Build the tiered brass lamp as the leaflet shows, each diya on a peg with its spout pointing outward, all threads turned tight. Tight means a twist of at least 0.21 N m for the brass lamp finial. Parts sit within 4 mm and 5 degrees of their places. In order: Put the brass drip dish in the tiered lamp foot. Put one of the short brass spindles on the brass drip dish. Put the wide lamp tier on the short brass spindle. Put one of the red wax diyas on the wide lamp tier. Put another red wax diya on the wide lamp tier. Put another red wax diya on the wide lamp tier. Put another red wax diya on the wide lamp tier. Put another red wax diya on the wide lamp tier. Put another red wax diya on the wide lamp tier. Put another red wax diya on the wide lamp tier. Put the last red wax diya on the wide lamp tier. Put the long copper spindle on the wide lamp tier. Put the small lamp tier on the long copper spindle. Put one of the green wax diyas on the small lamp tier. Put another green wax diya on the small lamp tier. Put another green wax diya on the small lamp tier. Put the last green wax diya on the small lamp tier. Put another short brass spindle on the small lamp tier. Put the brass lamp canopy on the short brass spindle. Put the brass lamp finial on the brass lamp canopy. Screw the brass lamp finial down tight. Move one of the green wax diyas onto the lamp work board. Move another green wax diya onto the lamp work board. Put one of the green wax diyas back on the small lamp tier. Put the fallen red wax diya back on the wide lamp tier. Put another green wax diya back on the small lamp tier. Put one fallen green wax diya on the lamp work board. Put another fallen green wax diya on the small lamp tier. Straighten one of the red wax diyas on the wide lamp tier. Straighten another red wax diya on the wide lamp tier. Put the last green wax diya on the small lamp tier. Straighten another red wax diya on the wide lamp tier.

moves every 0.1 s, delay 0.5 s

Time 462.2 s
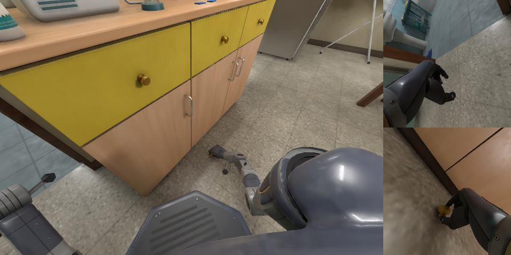C550 R539713364485591539420466549011t515529624i516565625m507544567r490540559l479539553e562631272 L356639255494594466598500483026t515482625i515425625m506457574r490460566l478461559e431632222 E480550

hold
Rr500502499
hold
hold
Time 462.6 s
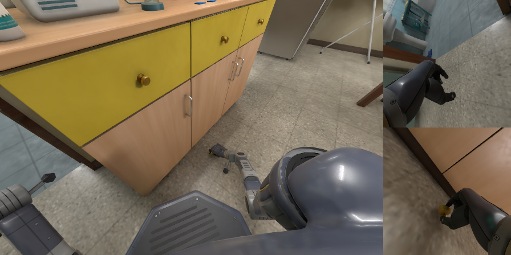C550 R540709364485591539420466549011t515529624i515565625m507544564r490541557l479540552e562631270 L356639255494594466598500483026t515482625i515425625m506457574r490460566l478461559e431632222 E480550

hold
hold
R500499501
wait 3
E507500
E526498
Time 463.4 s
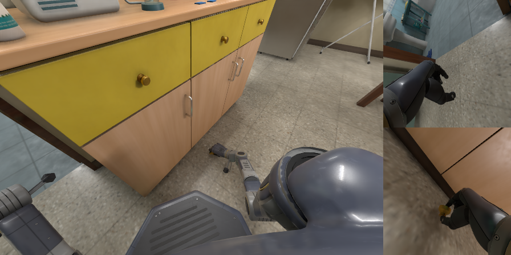C550 R539708364485591539420466549012t515529624i515565625m507545563r490543556l478541551e561632269 L356639255494594466598500483026t515482625i515425625m506457574r490460566l478461559e431632222 E480550

E556496
E589494
E618492
E639491
E651490
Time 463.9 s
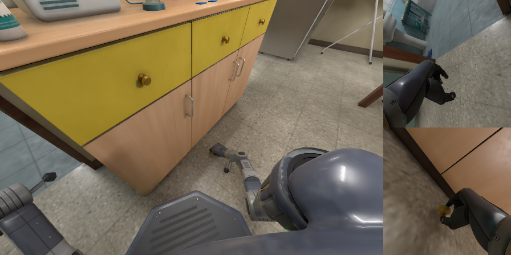C550 R541708364486591539421466550012t515529624i515565625m507545563r490543556l478541551e562632268 L357639257493594467598500481026t515482625i515425625m506457574r490460566l478461559e431632223 E481550

E652490
E642491
E621492
E592494
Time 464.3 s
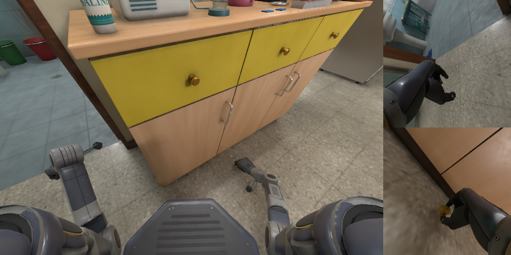C548 R589708338502591542446466577012t515529624i515565625m507545563r490543556l478541551e572632241 L378639309481594472584500445026t515482625i515425625m506457574r490460566l478461559e433633249 E503548

E558496
hold
hold
hold
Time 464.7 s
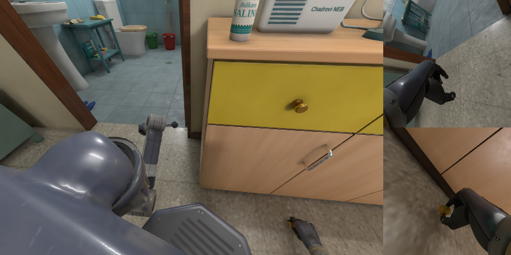C546 R636709263526591533502466594012t515529624i515565625m507545563r490543556l478541551e564633196 L450640366468594489534500406026t515482625i515425625m506457574r490460566l478461559e458634285 E540546

hold
hold
hold
R499488498
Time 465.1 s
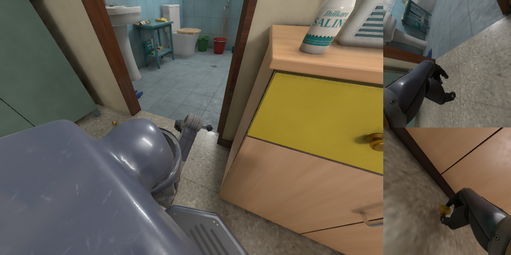C545 R640709227534591525526466590012t515529624i515565625m507545563r490543556l478541551e554633180 L486640374466594497509500400026t515482625i515425625m506457574r490460566l478461559e474634293 E555545

R498474496e484503499
R498462495
R498454493500501500500
R499450491500502500500
R501450489500503500500
R502450488500504500500
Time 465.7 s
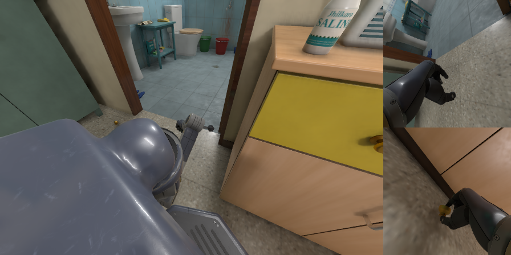C545 R640708225534591525527466590012t515529624i515565625m507545563r490543556l478541551e552634180 L487640375466594497509500400026t515482625i515425625m506457574r490460566l478461559e474634293 E555545

R502450488500504500500
R502450488500504500500
R503451487500504500500
R503451487501504500500
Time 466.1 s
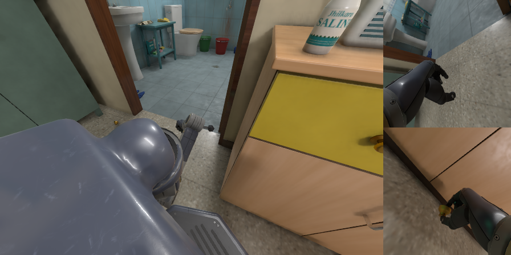C545 R639689222535591524528466590012t515529624i515565625m507545563r490543556l478541551e543635183 L487640375466594497509500400026t515482625i515425625m506457574r490460566l478461559e474634294 E555545

R503451487501504500500
R503450487500504500500
R502450488500504500500
R502451488500504500500
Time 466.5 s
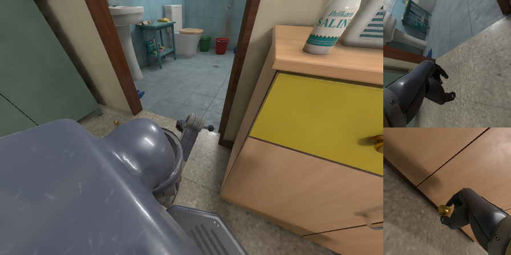C545 R640667217536591521534466588012t515529624i515565625m507545563r490543556l478541551e540635186 L487640375466594497509500400026t515482625i515425625m506457574r490460566l478461559e474634294 E555545

R503451488500504500500
R503451487501504500500
R502454488501504500500
R502462490500503500500e519488476
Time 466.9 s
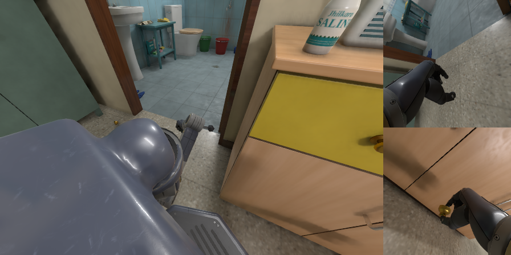C545 R641646211537591519539466585012t515529624i515565625m507545563r490543556l478541551e544635181 L487640375466594497509500400026t515482625i515425625m506457574r490460566l478461559e474634294 E555545

R501472493500502500500e515489481
R500485496
hold
hold
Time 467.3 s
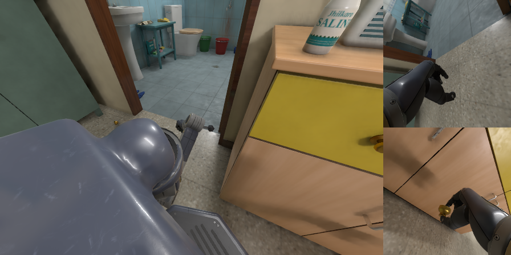C545 R642622205538591517545466582012t515529624i515565625m507545563r490543556l478541551e555630169 L487640375466594497509500400026t515482625i515425625m506457574r490460566l478461559e474634294 E555545

hold
hold
hold
B499503500
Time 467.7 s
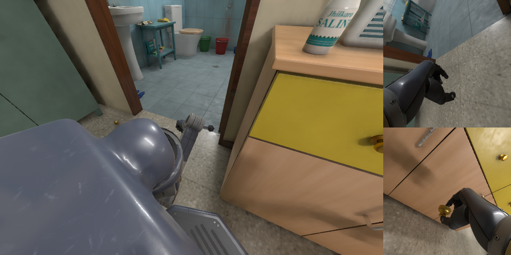C545 R643612202539591515547466581012t515529624i515565625m507545563r490543556l478541551e559627164 L487640375466594498509500400026t515482625i515425625m506457574r490460566l478461559e474634294 E555545

B496507500
B493513500
B491518500
B489523501
B486527501
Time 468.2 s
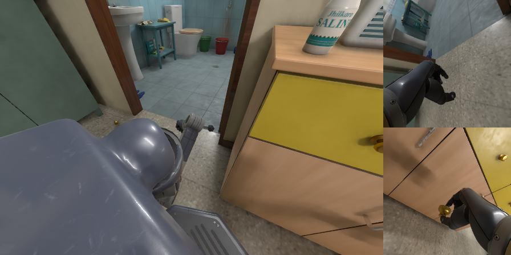C545 R643612203539591516547466581012t515529624i515565625m507545563r490543556l478541551e559627164 L487640375466594498509501400026t515482625i515425625m506457574r490460566l478461559e474634294 E555545

B484532501
B482537500
B480541501
B477545501
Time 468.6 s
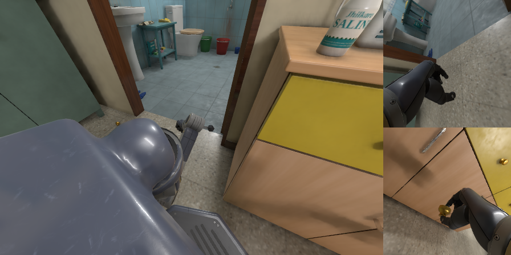C545 R643612202539591516547466581012t515529624i515565625m507545563r490543556l478541551e560627163 L487640375466594498509501400026t515482625i515425625m506457574r490460566l478461559e475634293 E555545

B475548501
B474552501
B473555501
B471558501
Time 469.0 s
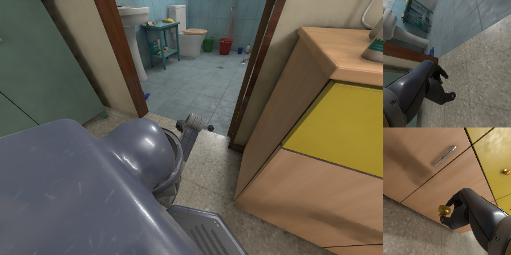C545 R643612202539591516547466581012t515529624i515565625m507545563r490543556l478541551e561627163 L487640375466594498509501400026t515482625i515425625m506457574r490460566l478461559e476634292 E555545

B470560501
B469562502
B468563502
B467565501
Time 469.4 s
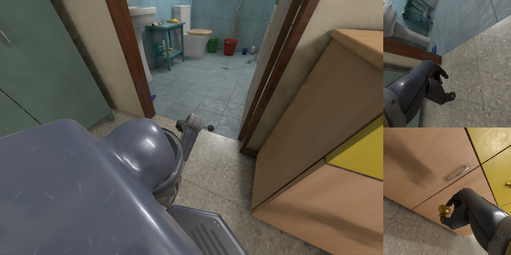C545 R643612202539591516547466581012t515529624i515565625m507545563r490543556l478541551e559627164 L487640375466594498509500400026t515482625i515425625m506457574r490460566l478461559e474634294 E555545

B467566501
B467566501
B467565502
B467565501
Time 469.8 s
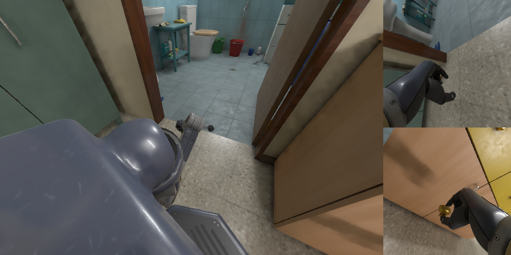C545 R643612202539591516547466581012t515529624i515565625m507545563r490543556l478541551e563627162 L487640375466594497509500400026t515482625i515425625m506457574r490460566l478461559e478634292 E555545

B467565501
B468564501
B469561502
B470559502
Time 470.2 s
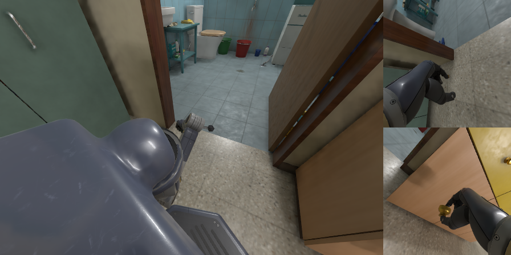C545 R643612202539591516547466581012t515529624i515565625m507545563r490543556l478541551e563627162 L487640375466594497509500400026t515482625i515425625m506457574r490460566l478461559e478634292 E555545

B471557501
B473555501
B475551501
B476547501
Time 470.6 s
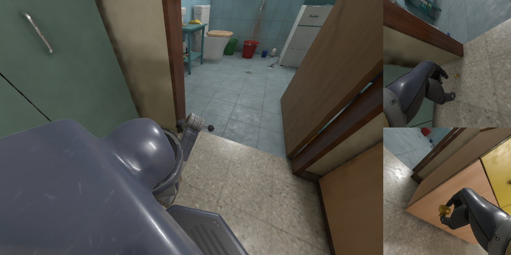C545 R643612202539591516547466581012t515529624i515565625m507545563r490543556l478541551e563627162 L487640375466594497509500400026t515482625i515425625m506457574r490460566l478461559e478634292 E555545

B478544501
B480540501
B482536501
B484531500
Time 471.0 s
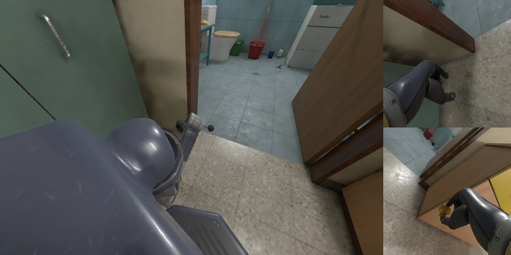C545 R643612202539591516547466581012t515529624i515565625m507545563r490543556l478541551e562627162 L488640375466594497509500400026t515482625i515425625m506457574r490460566l478461559e477634292 E555545

B487526500
B490521500
B492517501
B494512501
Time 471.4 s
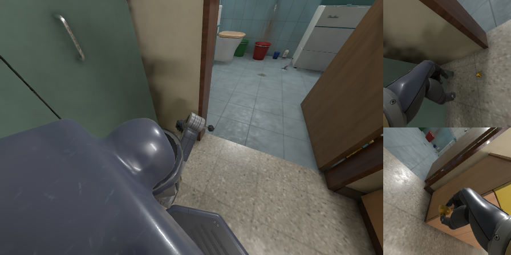C545 R643612202539591515547466581012t515529624i515565625m507545563r490543556l478541551e561627163 L488641374466594497509500400026t515482625i515425625m506457574r490460566l478461559e476634292 E555545

B497506500
hold
hold
hold
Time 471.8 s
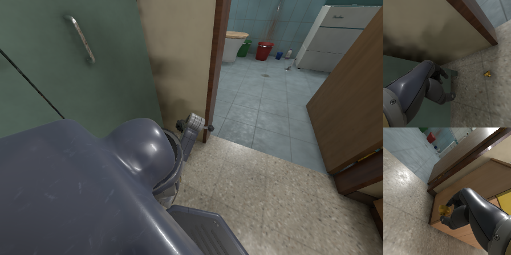C545 R643612202539591515547466581012t515529624i515565625m507545563r490543556l478541551e560627163 L488640375466594497509500400026t515482625i515425625m506457574r490460566l478461559e475634293 E555545

hold
L501506502500504500500t500495500i500503500
L502514504500510500500t500486500i500512500
L502521505500514500500
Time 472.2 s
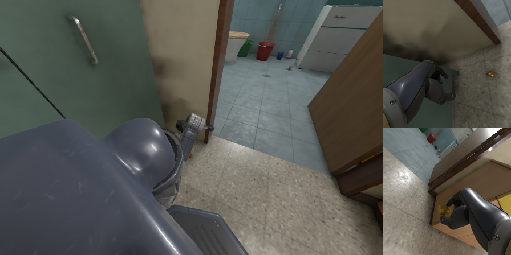C545 R643612203539591516547466581012t515529624i515565625m507545563r490543556l478541551e559627164 L487640375466594497509500400026t515482625i515425625m506457574r490460566l478461559e474634294 E555545

L503524506500517500500t500487500i501512500
L503526507500518499500t500495499i500505499
L503526507500518499500t501483494i502517494m500500498r500500498l501500498
L503526507501519500500t500498499i500503499m500500501r500501500l501500500
